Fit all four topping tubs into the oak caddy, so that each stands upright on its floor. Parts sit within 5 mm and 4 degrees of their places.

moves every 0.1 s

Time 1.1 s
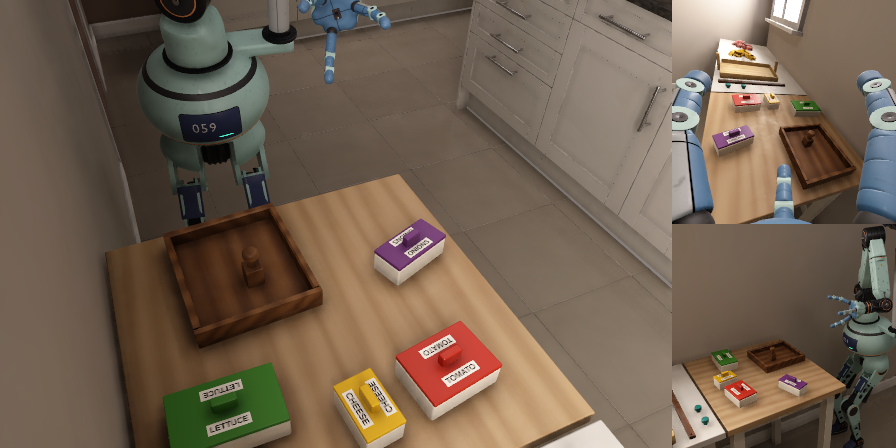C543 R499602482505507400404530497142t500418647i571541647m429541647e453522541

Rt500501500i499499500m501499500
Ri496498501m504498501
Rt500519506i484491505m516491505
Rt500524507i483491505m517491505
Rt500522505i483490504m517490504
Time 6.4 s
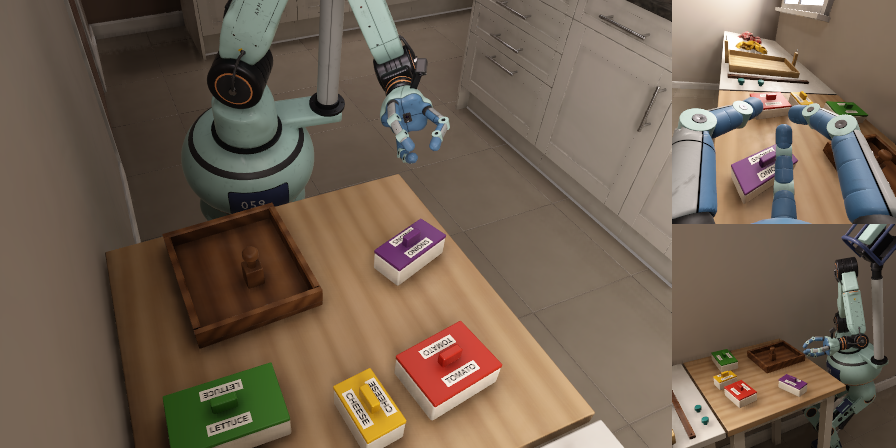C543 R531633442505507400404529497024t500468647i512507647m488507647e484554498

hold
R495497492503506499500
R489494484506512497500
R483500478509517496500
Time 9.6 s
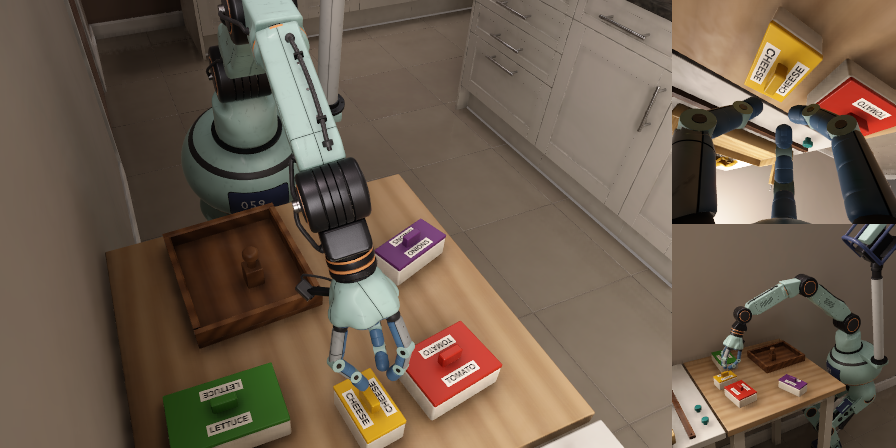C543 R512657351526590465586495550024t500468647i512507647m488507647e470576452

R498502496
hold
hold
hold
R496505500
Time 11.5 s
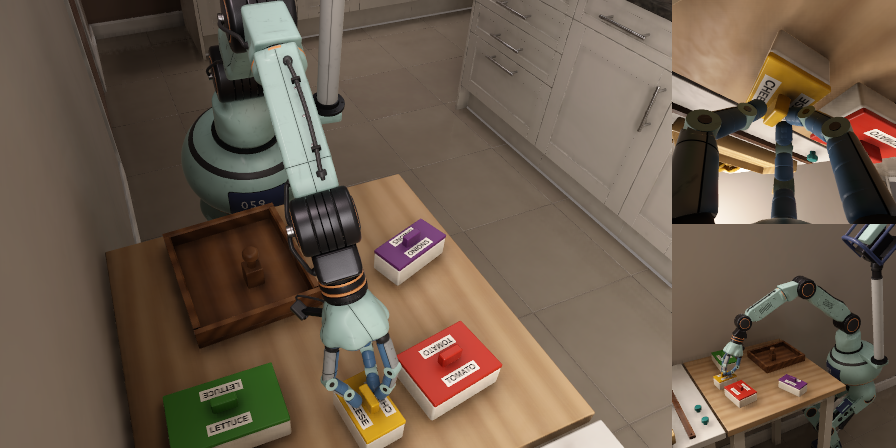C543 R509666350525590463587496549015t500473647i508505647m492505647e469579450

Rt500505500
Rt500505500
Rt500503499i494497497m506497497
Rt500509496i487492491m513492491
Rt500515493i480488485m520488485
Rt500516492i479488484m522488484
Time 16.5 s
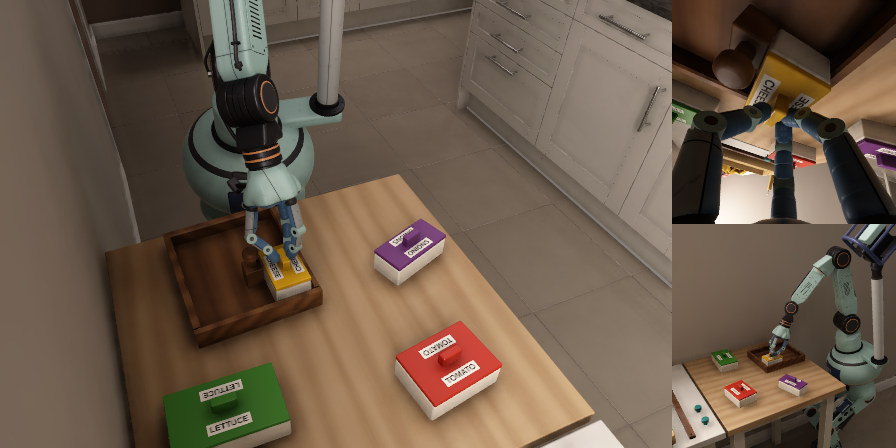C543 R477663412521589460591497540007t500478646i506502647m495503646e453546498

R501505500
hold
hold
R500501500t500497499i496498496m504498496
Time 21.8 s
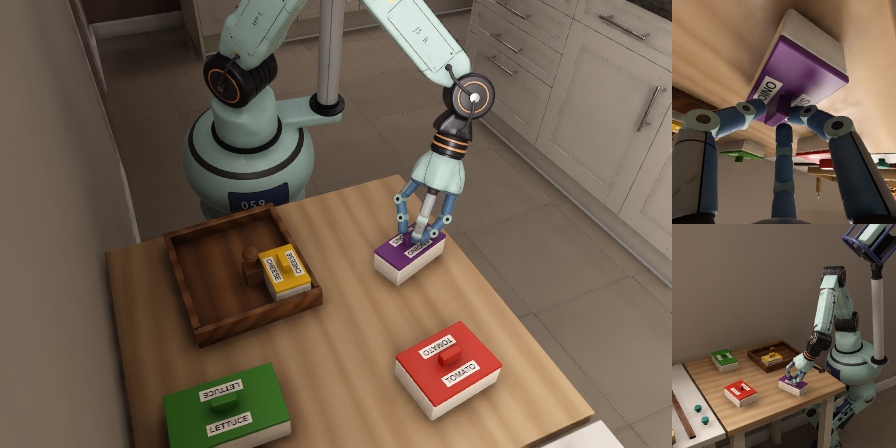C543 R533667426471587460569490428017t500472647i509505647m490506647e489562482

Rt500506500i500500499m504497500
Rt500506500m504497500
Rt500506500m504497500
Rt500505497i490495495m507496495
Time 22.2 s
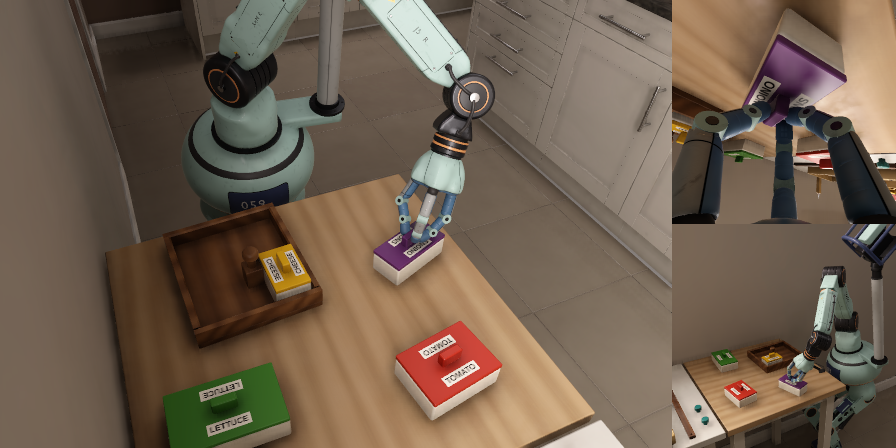C543 R533667426471587460569490428011t500477648i509505647m493504648e489562482

Rt500511494i482490490m514492489
Rt500516491i478487485m519488484
Rt500516493
R500497500m519489486
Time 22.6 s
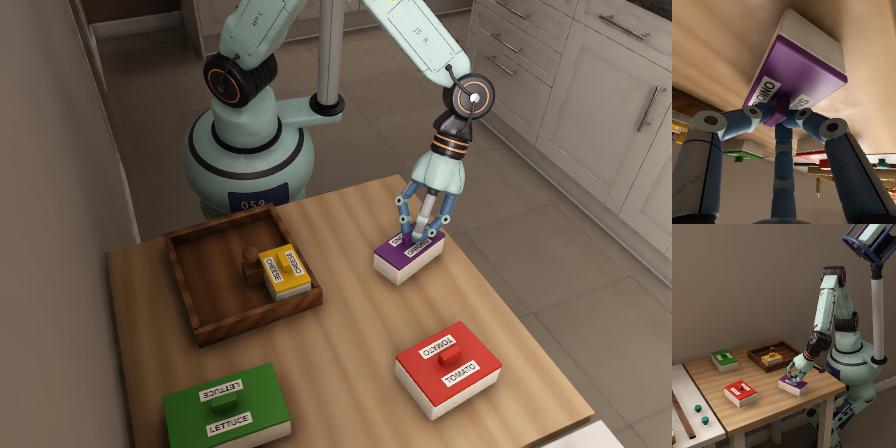C543 R533667426471587460569490428007t500478646i505503645m494503646e489562482

R499486499i481489487
R496473498500501500500
R487461494500503501500
R476456489500505501500
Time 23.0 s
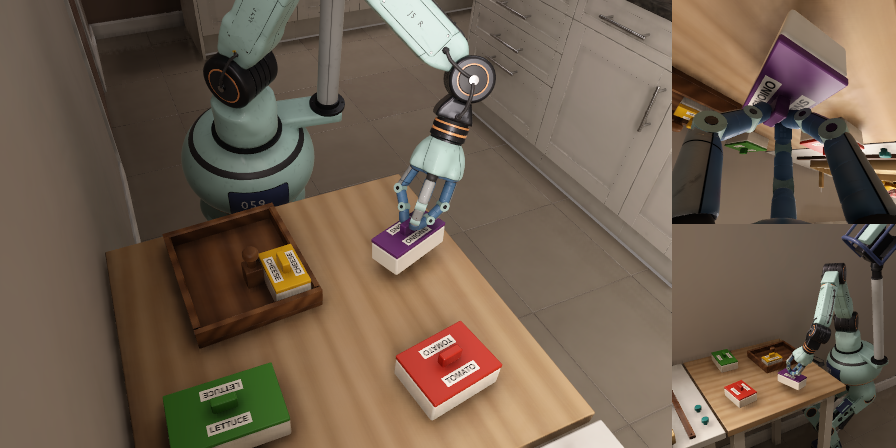C543 R532659425471587461568490428007t500478646i504503645m494503646e484558484

R463461484501506500500
R453471479501506500500
R448480476500506501500
R446487476500507501500
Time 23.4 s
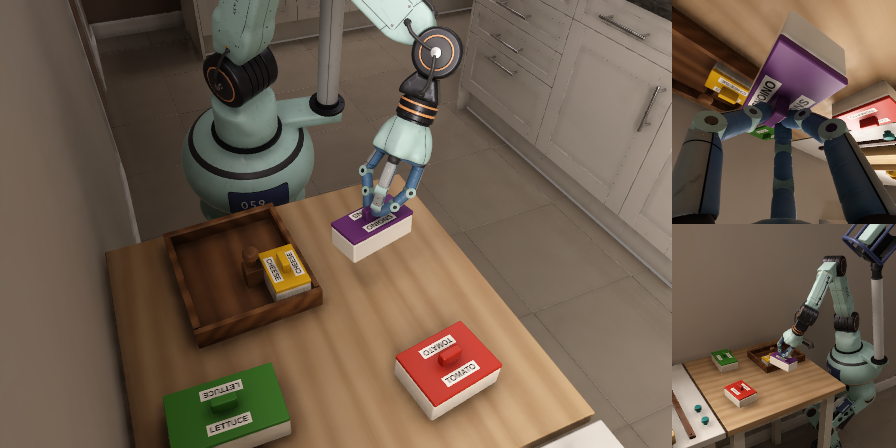C543 R512643417467587464561491421007t500478646i504503645m494502646e470552487

R445493476500507501500
R444497475500506501500
R443499475500506501500
R444500475500506501500
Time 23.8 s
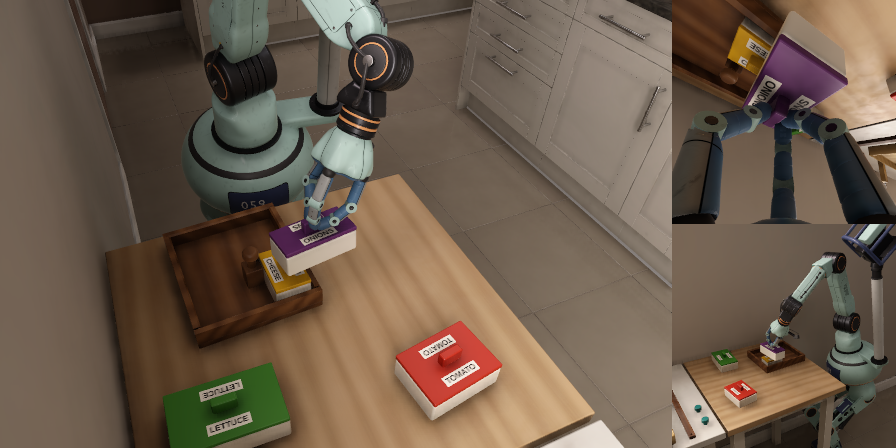C543 R487642406464588468553492416007t500478646i504503645m494502646e462550488

R445499475500507501500
R445501475500507501500
R450507477500505501500
R457514480500504501500
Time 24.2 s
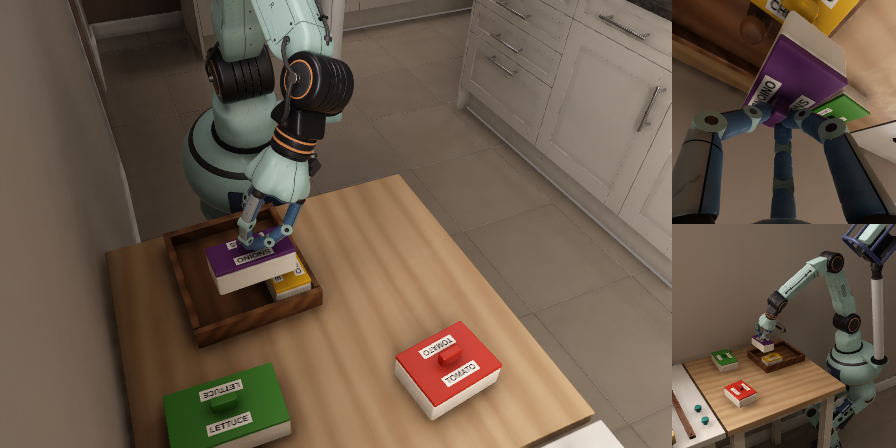C543 R464643396460588472545492411007t500478646i504503645m494502646e459551486

R472519487500503501500
R487520494500502501500
R496513498
hold
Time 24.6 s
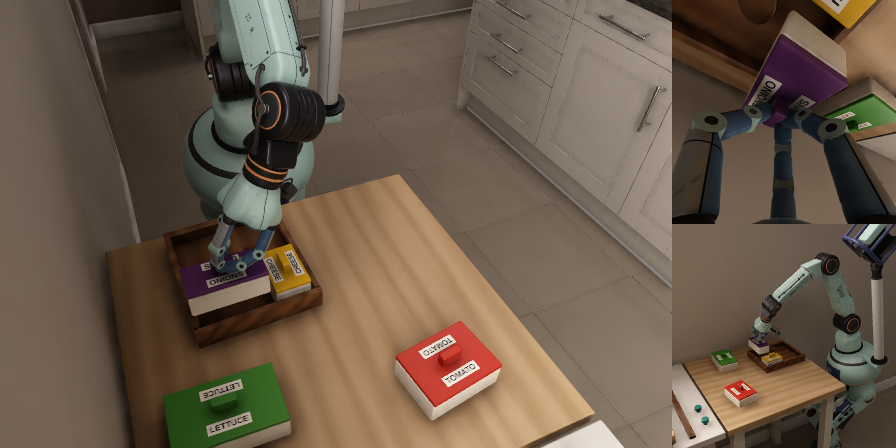C543 R456650392459587474542493410007t500478646i504503645m494502646e459553481

hold
hold
R501501501
R502503502501499501500
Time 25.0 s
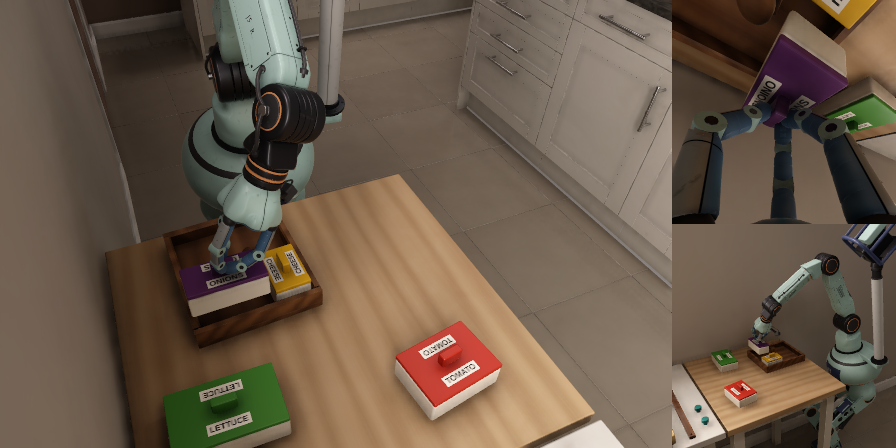C543 R456650393459587474542493410007t500478646i504503645m494502646e459553481

R502504503
R503504503502499500500
R503504502502498500500
R502504502
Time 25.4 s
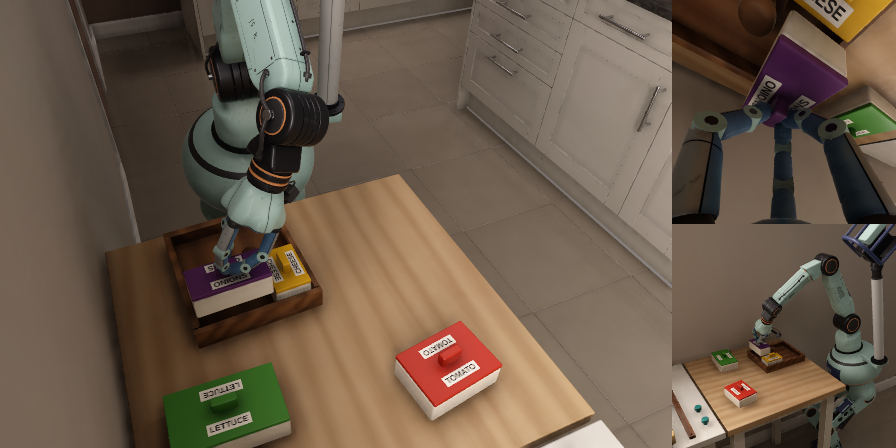C543 R457652394459588475545495411007t500478646i504503645m494502646e460553480

R501504502
R500505501
R500505500
R501505501
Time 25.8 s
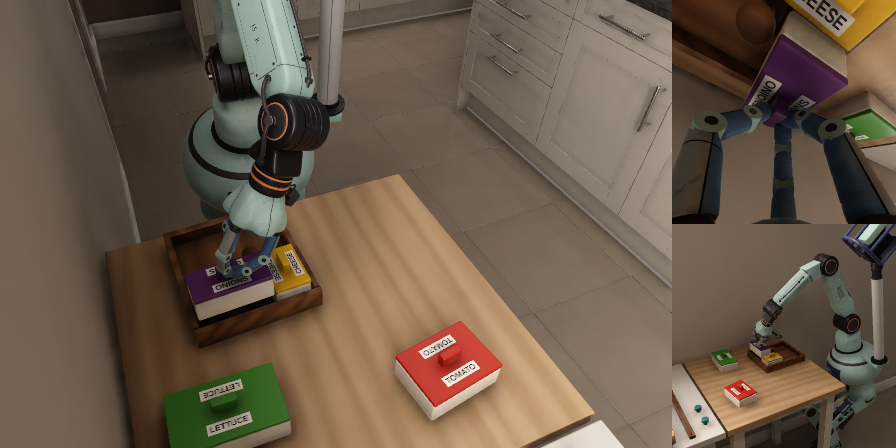C543 R457654394459588475545496411007t500478646i504503645m494502646e460553479

R501505501
R500506501
R500506501
R500505501
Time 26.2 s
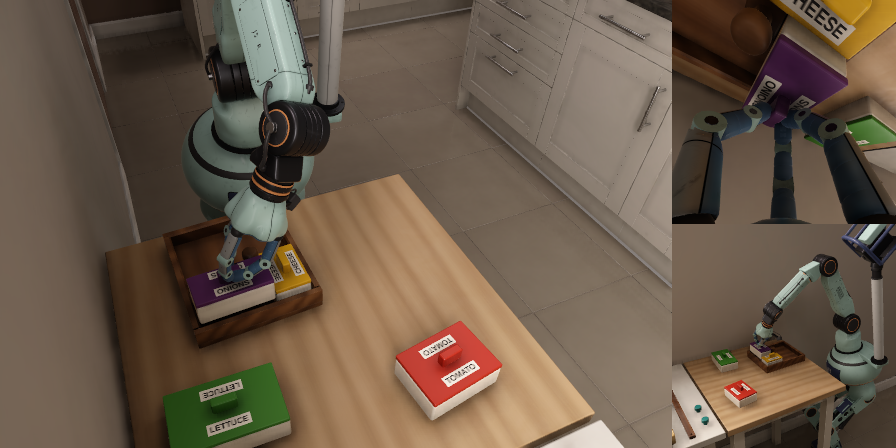C543 R457657394459588475545496411007t500478646i504503645m494502646e460554478

R500504502
R500505501
R501505500
R501505500
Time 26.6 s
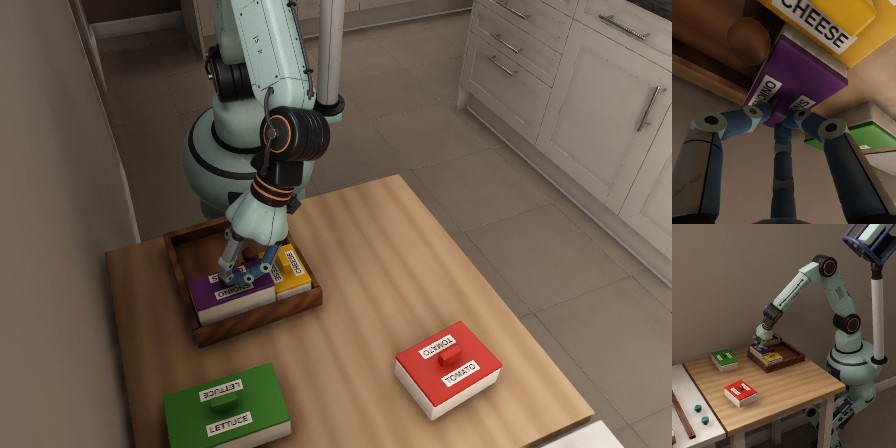C543 R457659395459588475545496411007t500478646i504503645m494502646e461555477

R500505500
R500505500
R500505500
R500505500
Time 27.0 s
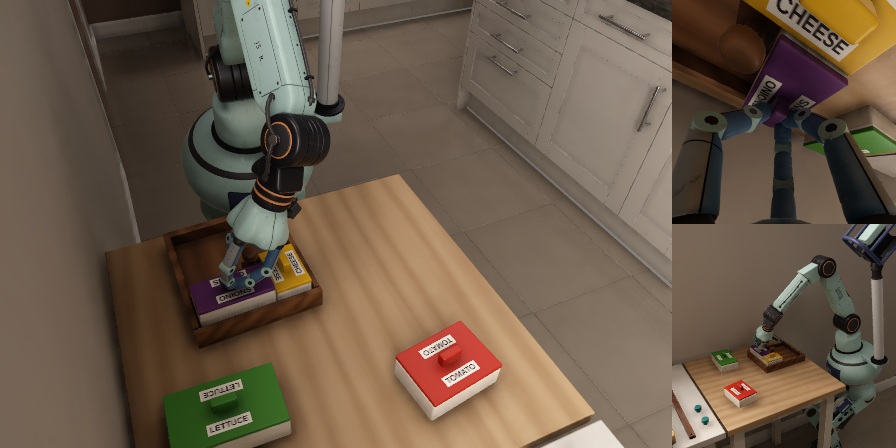C543 R457661395459588475545496411007t500478646i504503645m494502646e461555476

R500505500
R500506499
R500505499
hold
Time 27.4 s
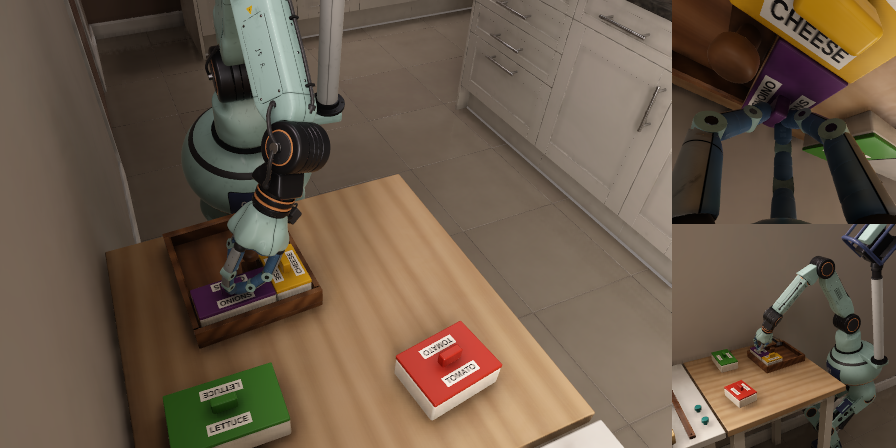C543 R457664394459588475545496411007t500478646i504503645m494502646e462556475

hold
R500501500t500494500i502501500m498502500
Rt500494498i505502500m496504500
Ri505502500m496504500
Rt500493498i506503501m497503500
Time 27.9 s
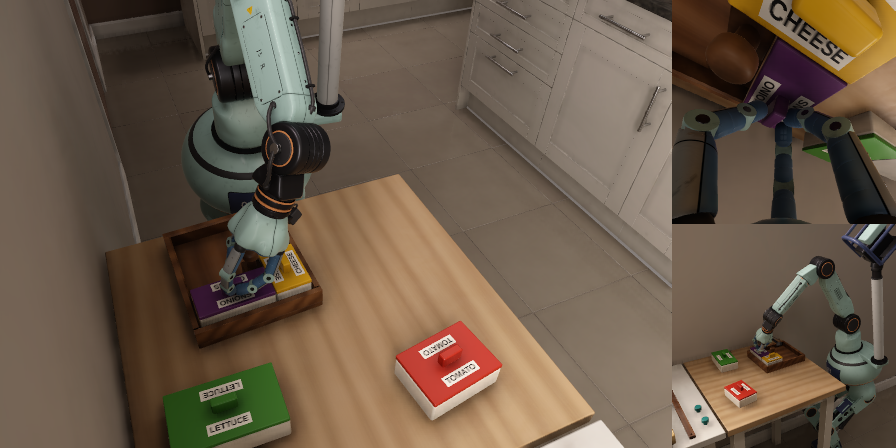C543 R457664394459588475545496411015t500473645i507504645m491505646e462556475

Rt500494501
Rt500496502i503502501
Rt500499502m499500501
Rt500501501
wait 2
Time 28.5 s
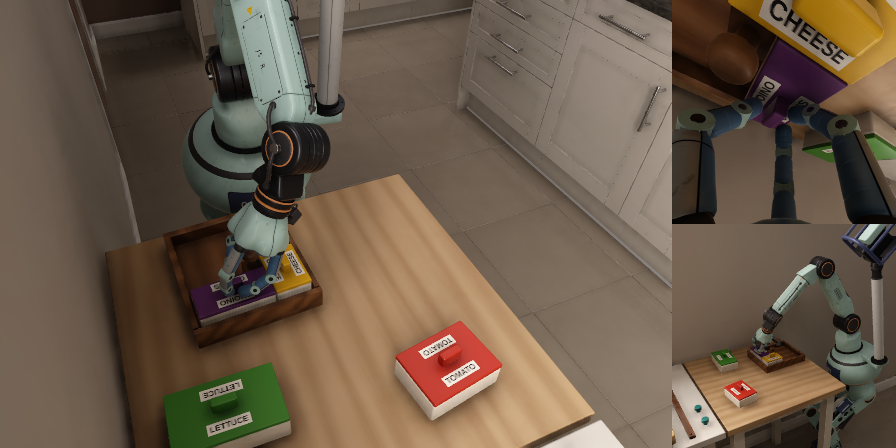C543 R457664394459588475545496411023t500468646i512506646m488507647e462556475

hold
R500487494
R501475484500501498500
R502476465501502496500
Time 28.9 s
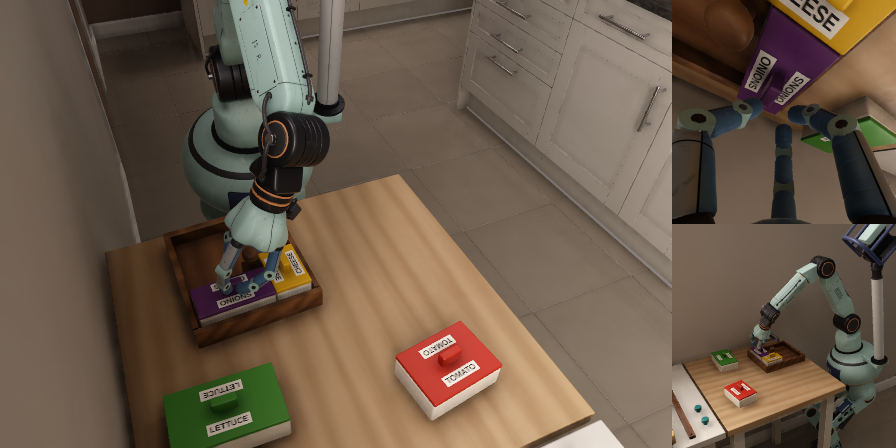C543 R458658390460588475544495410023t500468646i512507646m488507647e461556475

R502483447501503494500
R503492437501503493500
R503497436500503492500
R503501438500503493500
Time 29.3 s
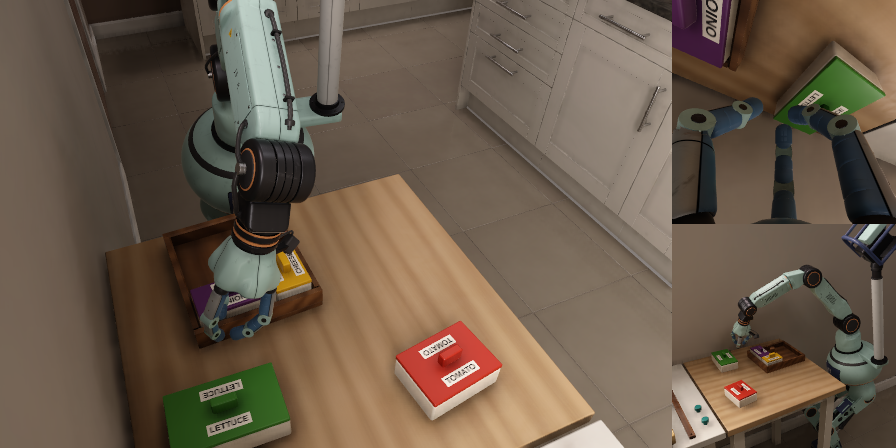C543 R459654363469593479539492408023t500468646i512507646m488507647e462567459

R503504441500502494500
R502508454499501495500
R502509469499501497500
R501506484
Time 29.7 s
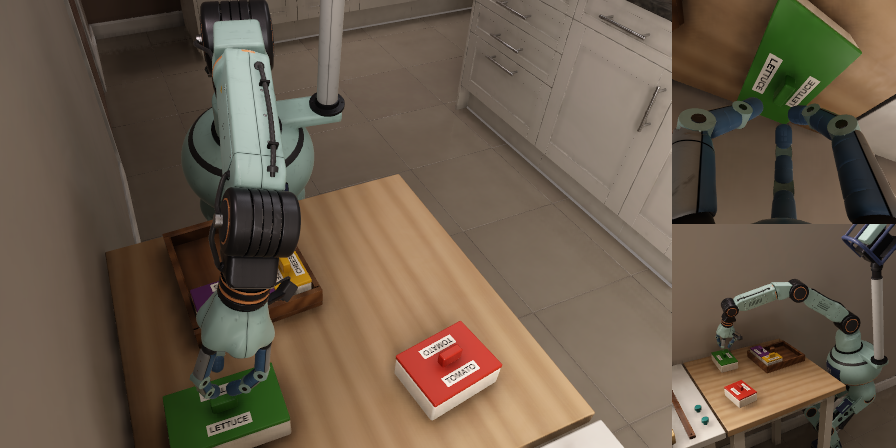C543 R460657346474595481536491407023t500468646i512507646m488507647e462585443

hold
hold
R500499501499500500500
hold
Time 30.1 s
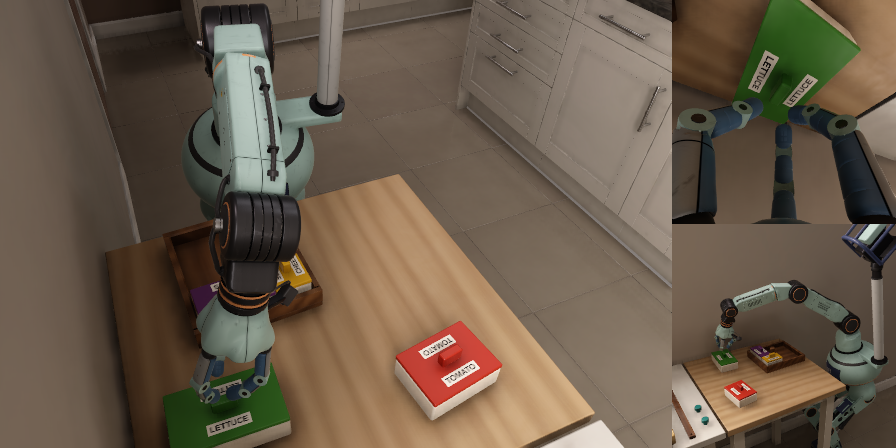C543 R460657345474594480536490407023t500468646i512507646m488507647e462586443

hold
R500509500
R501518499500500499500
R501522499
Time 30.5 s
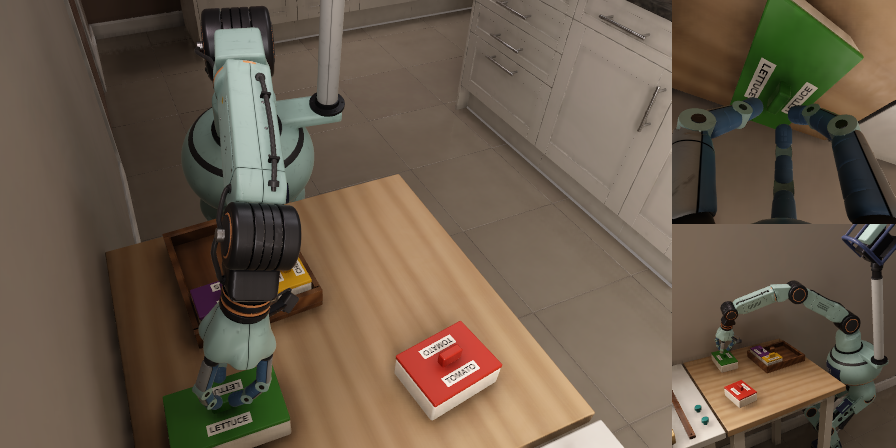C543 R460662345475595480536490407023t500468646i512507646m488507647e462587442

R500519500
R500511501
hold
R500500500
hold
Rt500504500i496498500m505497499
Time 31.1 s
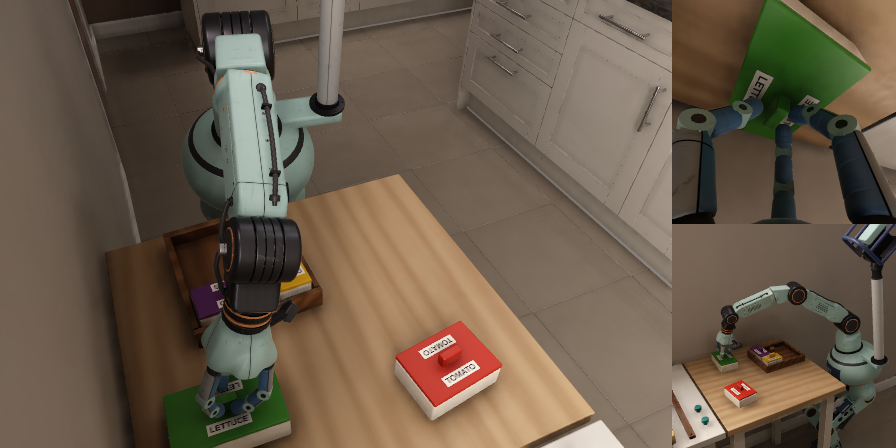C543 R460666345475595480536490407023t500468646i512507646m488507647e462588441

hold
Rt500505500i496498500m505497500
Rt500504500i496497500m500501500
Rt500504500i496498500
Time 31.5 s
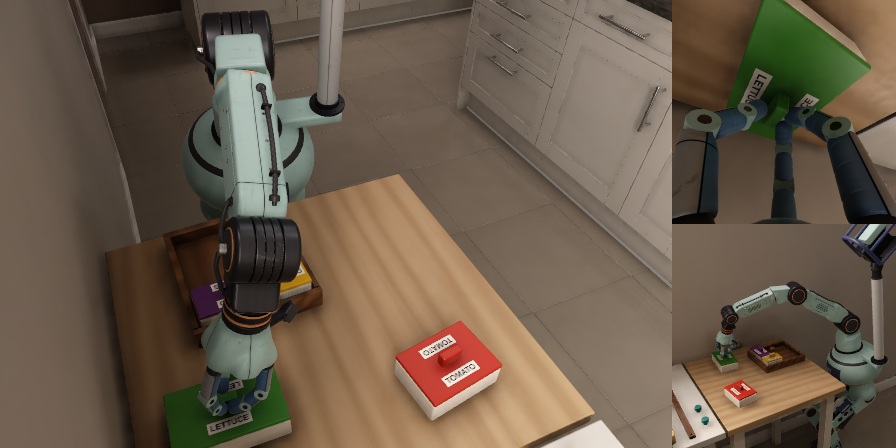C543 R460666345475595480536490407014t500473646i508504647m492504647e462588441

Rt500504500i496498500m498501500
Rt500505500
Rt500502499i496497497m504497498
Rt500508497i489493492m512493493
Rt500513494i482488486m519489488
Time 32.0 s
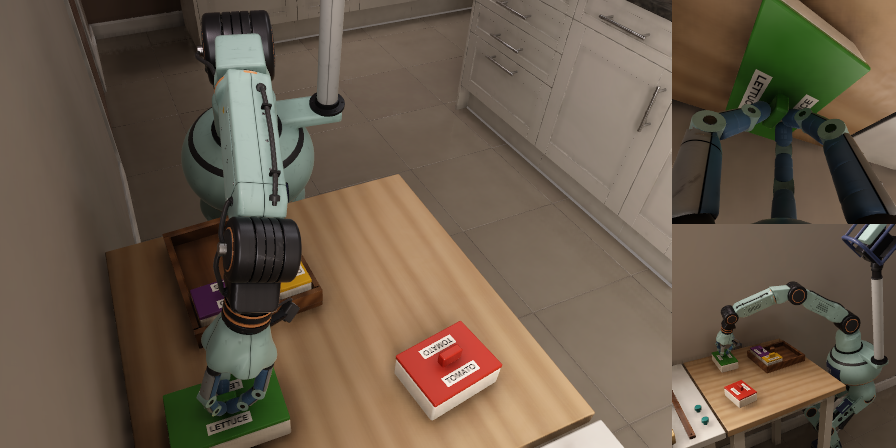C543 R460666345475595480536490407009t500477646i505503646m492504646e462588441

Rt500515493i481488485m519489486
R500497500500499500500t500516493i480489485m519490487
R500485501500498500500t500515493
R499471503500495500500
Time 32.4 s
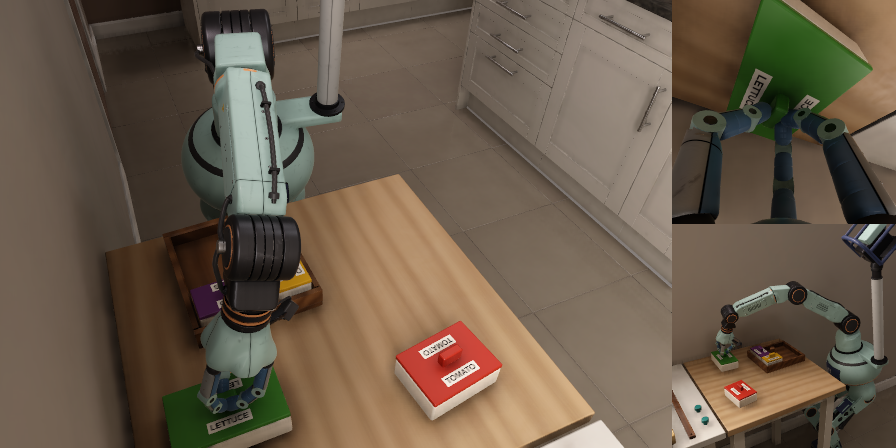C543 R460664345475595479537490408007t500478646i504502646m494503645e462587442

R498460509500487500500
R495456517500478500500
R492461529501474500500
R488468538501473501500
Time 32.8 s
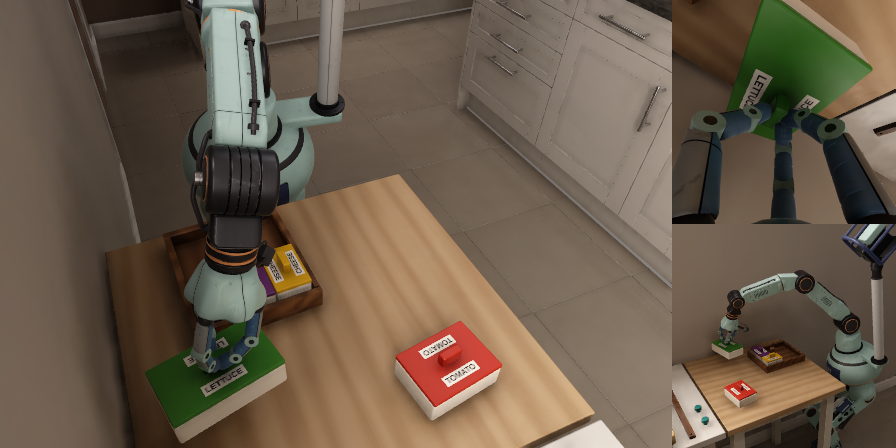C543 R458647352482595473562490422007t500478646i504502646m494503645e459572454

R486479545501473501500
R485489550501473500500
R486496551501473500500
R485499551501473501500
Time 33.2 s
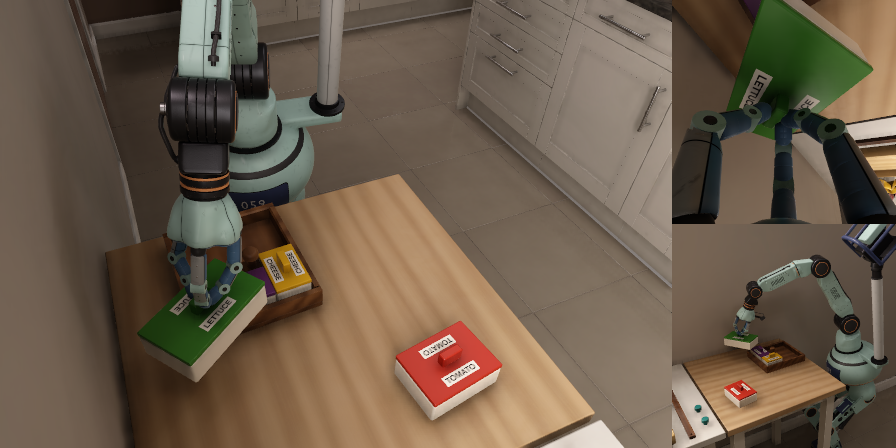C543 R453641373493594468588491453007t500478646i504502646m494503645e454555475

R485499550501473501500
R485499549501473501500
R486500549501473501500
R486500548501474501500
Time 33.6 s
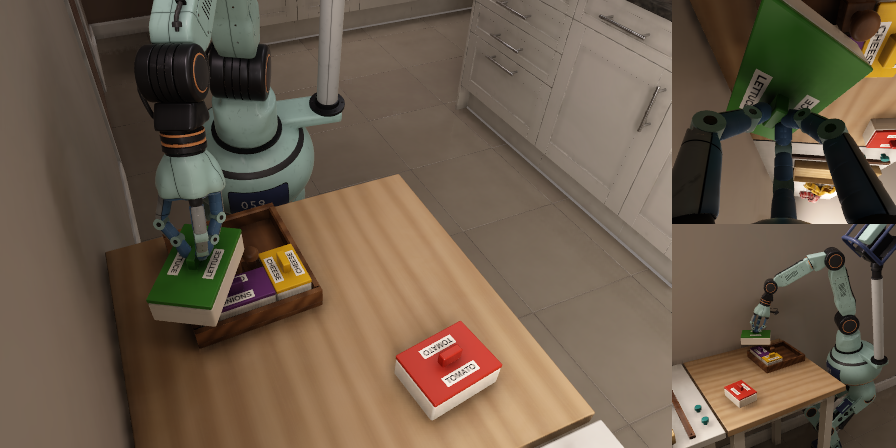C543 R447641392503594467599492486007t500478646i504502646m494503645e452547494

R486499548501474501500
R486501547501474501500
R487507544501475501500
R488513539501478501500
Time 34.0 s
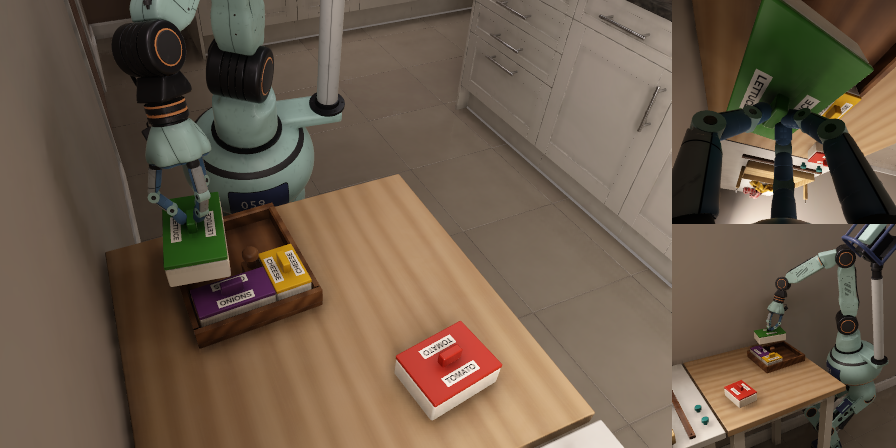C543 R441643415515595471596493528007t500478646i504502646m494503645e454544507

R492518526501485501500
R496519513501492501500
R498513504
hold
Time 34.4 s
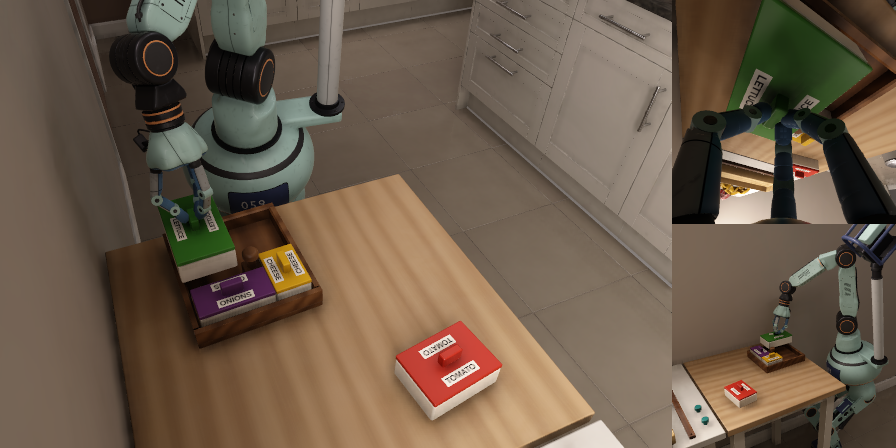C543 R439650422518595475591494542007t500478646i504502646m494503645e454544507

R500500501
hold
hold
R502501499
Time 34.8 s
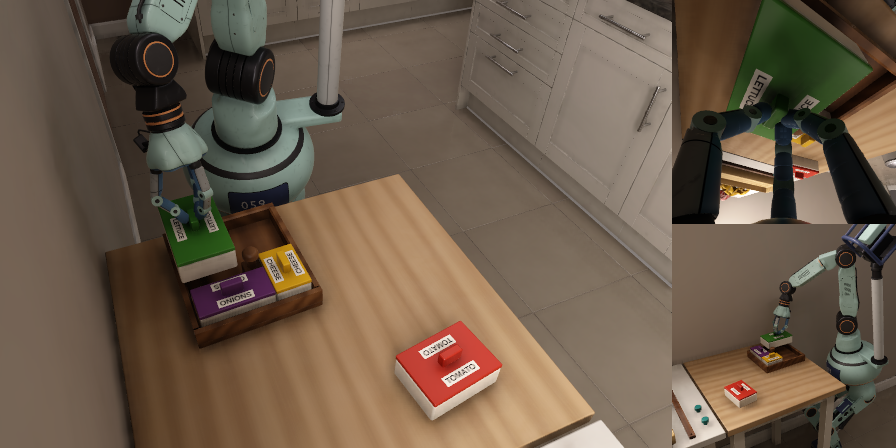C543 R439650423518595475591494542007t500478646i504502646m494503645e454544507

R503503499499500500500
R504504500
R504504500
R503504500
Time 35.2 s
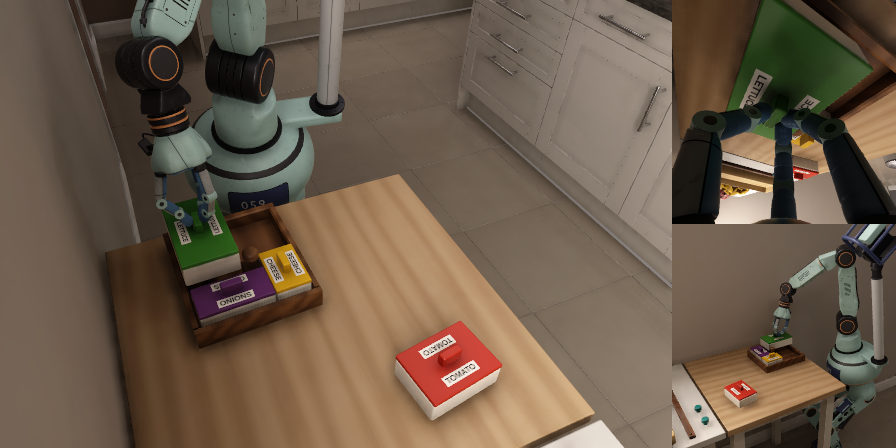C543 R441652423518595474591494542007t500478646i504502646m494503645e454544507

R501504499
R501505500
R501505500
R501505500
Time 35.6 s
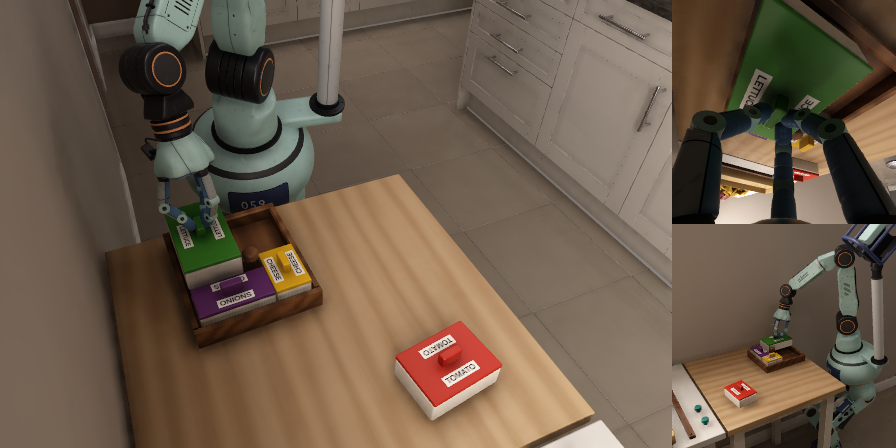C543 R441654422518595474591494542007t500478646i504502646m494503645e453545505

R500505500
R500506500
R501505500
R502505500
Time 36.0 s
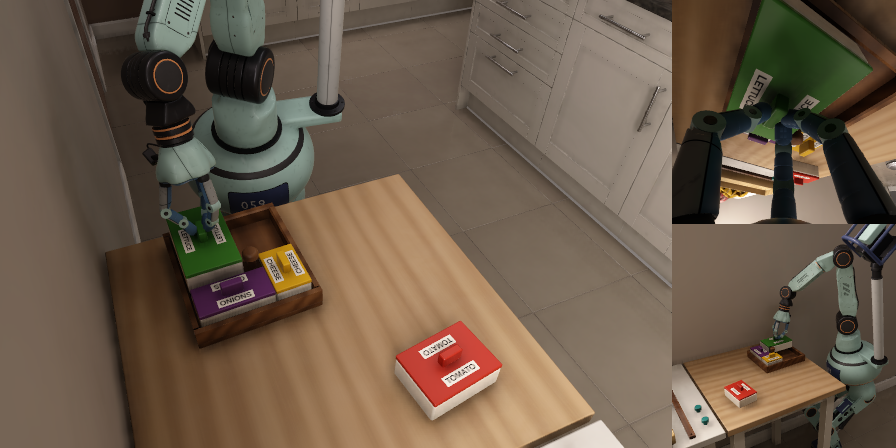C543 R442657422518595474591494542007t500478646i504502646m494503645e453545504

R501505499
R500505499
R500505500
R500505501
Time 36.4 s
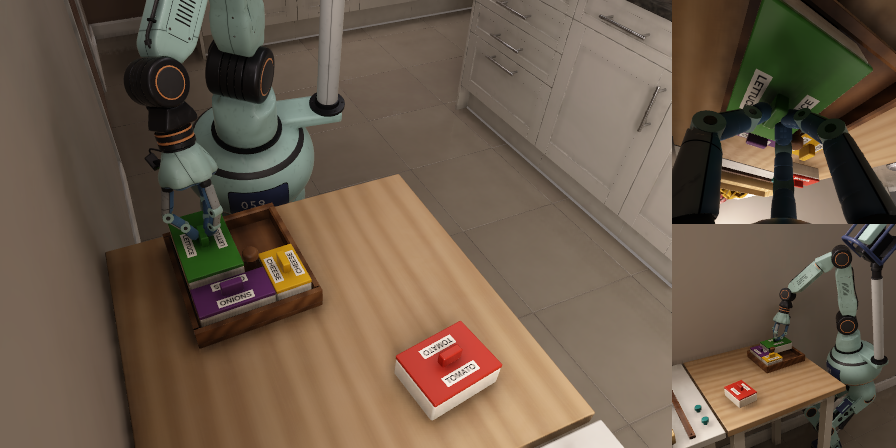C543 R442659422518595474591494542007t500478646i504502646m494503645e452545502

R500505500
R500505500
R499505500
R499505501
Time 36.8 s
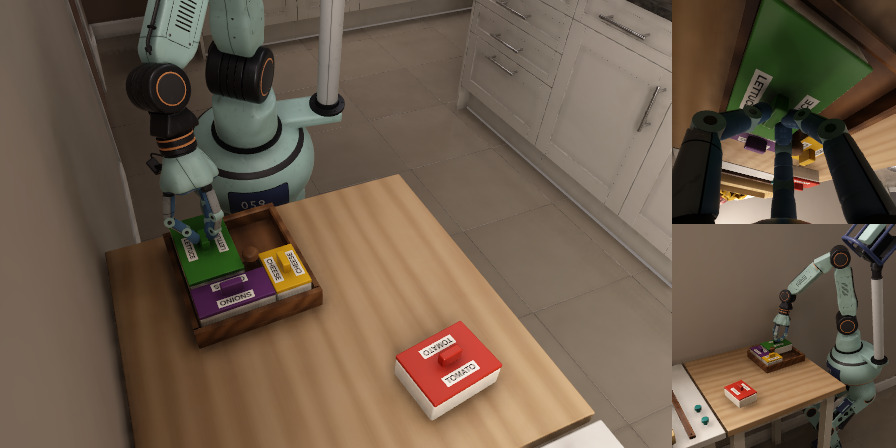C543 R442661422518595474591494542007t500478646i504502646m494503645e452546500

R499506501
R499506500
R499505500
hold
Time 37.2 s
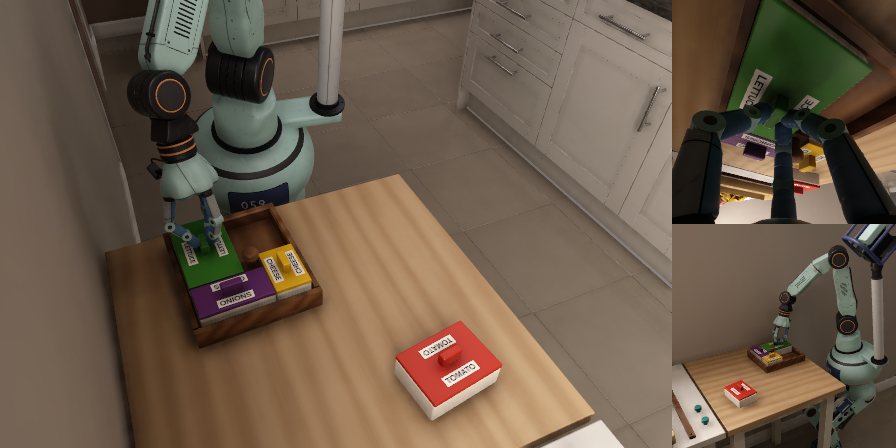C543 R441664422518595474591494542007t500478646i504502646m494503645e451546498

hold
hold
R500501500t500496499i497498497m501500499
Rt500493499i504502500m495504501
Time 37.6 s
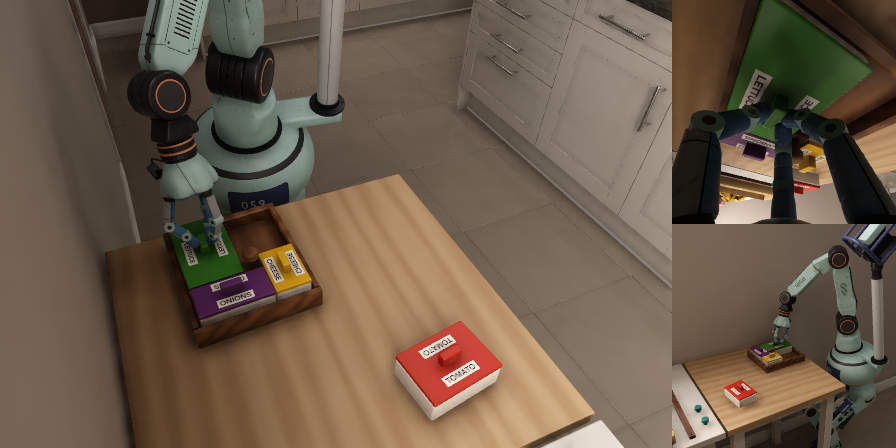C543 R441664422518595474591494542009t500476645i505502646m493503645e451546498

hold
Rt500492499i505503500
Rt500496501i506503501
Rt500498501
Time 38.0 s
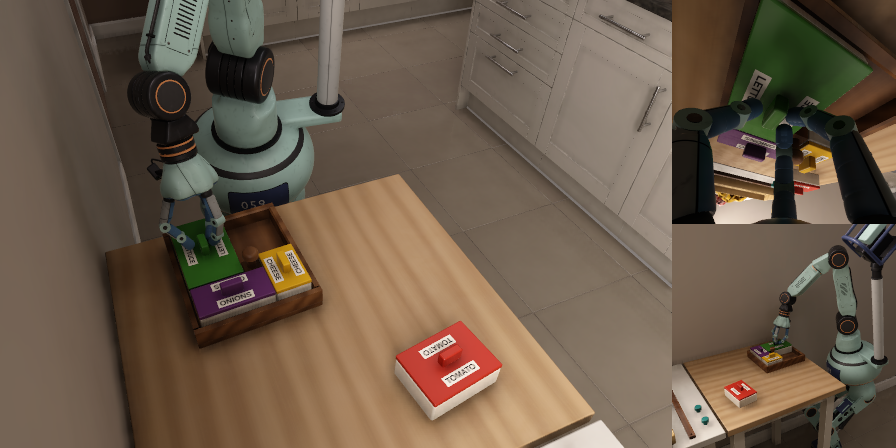C543 R441664422518595474591494542022t500468645i510506646m489507646e451546498

Rt500500502i503502501
hold
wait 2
R505488497500501500500
R512477493501503500500
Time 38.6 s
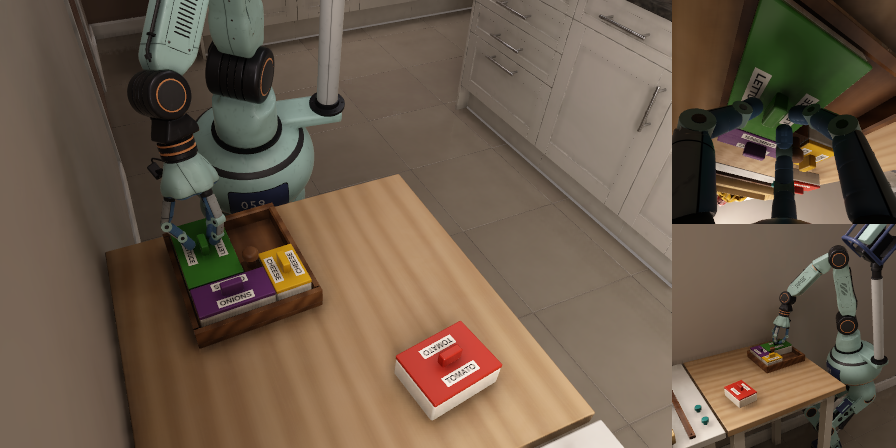C543 R442662422518595474591494541023t500468647i512507646m489507646e452546500

R520477488503507501500
R528484484506511501500
R533489480507514500500
R536492478507516500500
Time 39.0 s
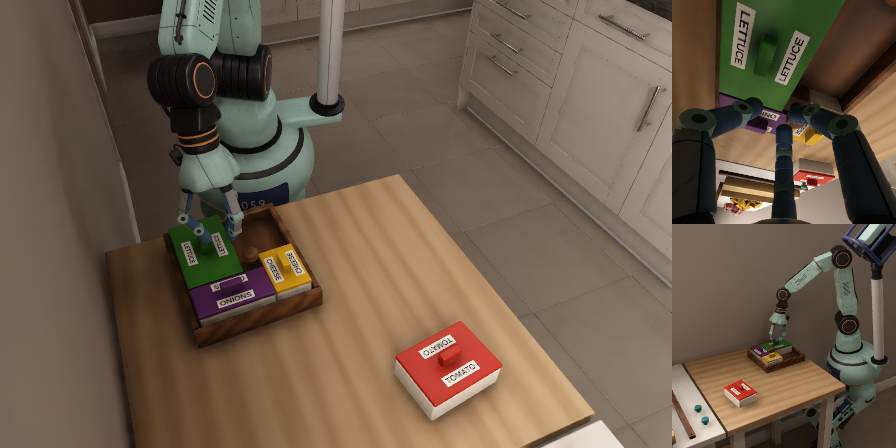C543 R451655416514597478595493530023t500468647i512507646m489507646e452546500

R540494476508518499500
R544495473508519498500
R548496471509521497500
R551497470510522497500
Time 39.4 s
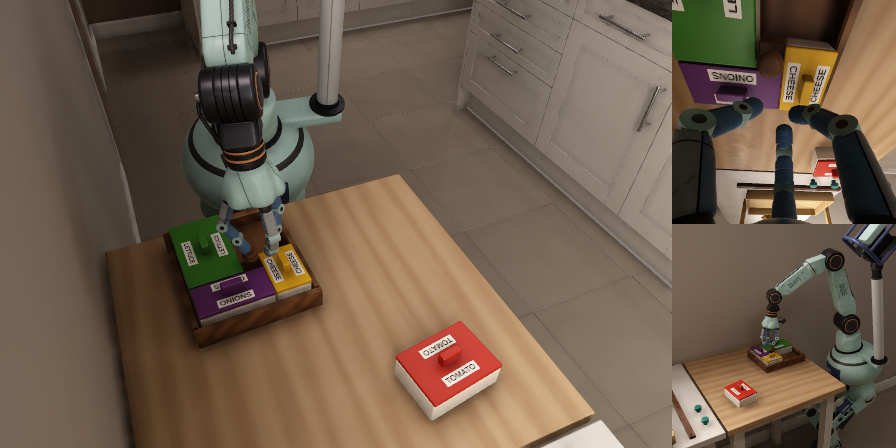C543 R472652404510599488599490498023t500468647i512507646m489507646e455549487

R553498469509523496500
R552500468509523495500
R551500469508523493500
R552501469508523493500
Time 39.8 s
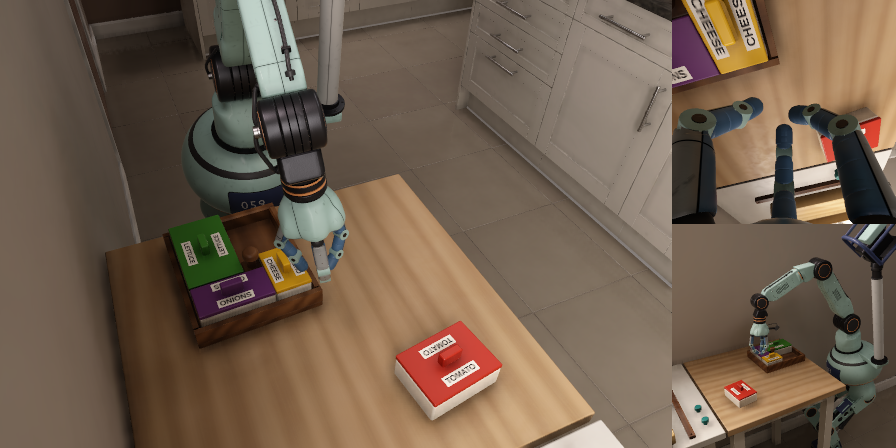C543 R494652391514599498592486463023t500468647i512507646m489507646e462559470

R551501469507523492500
R551502469506523491500
R551503469506523491500
R551504469505523490500
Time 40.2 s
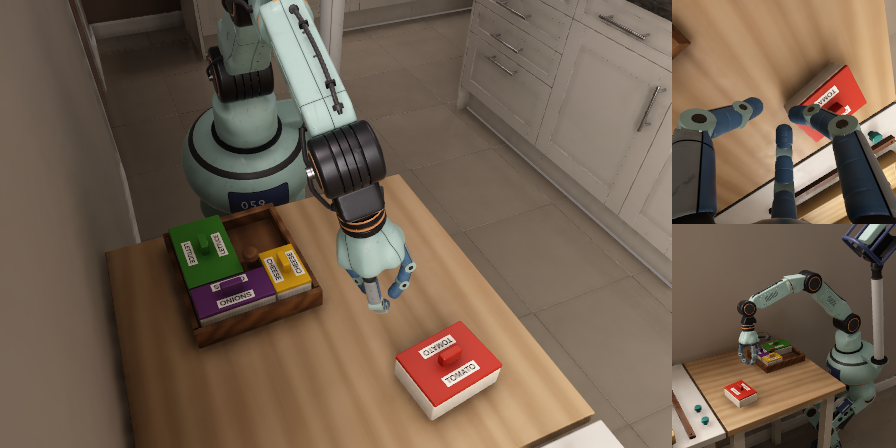C543 R514652379523597502575483436023t500468647i512507646m489507646e471574455

R549506470504522490500
R545507472503519491500
R536510478501513494500
R524511484500506496500
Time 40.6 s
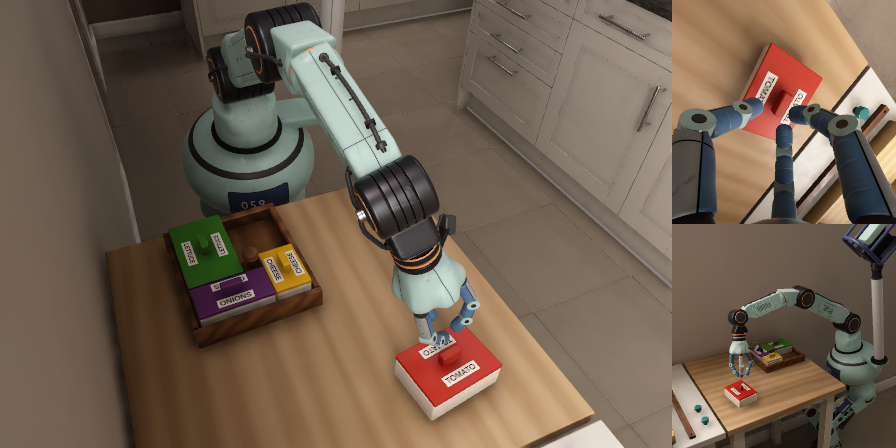C543 R537655366535594499550481415023t500468647i512507646m489507646e480590446

R512506492
R503502497499501499500
hold
hold
